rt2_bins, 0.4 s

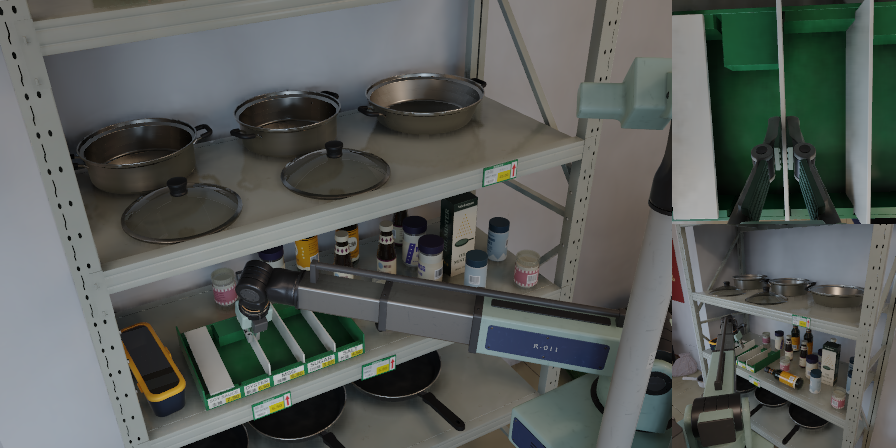R 651 576 70, 39 0 -92, -1 -100 0, 3. Base. Camera -533 889 1075, 78 -36 -51, -44 -89 -5

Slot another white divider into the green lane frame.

0 130 128 120 128 134 128 255 128 128 128
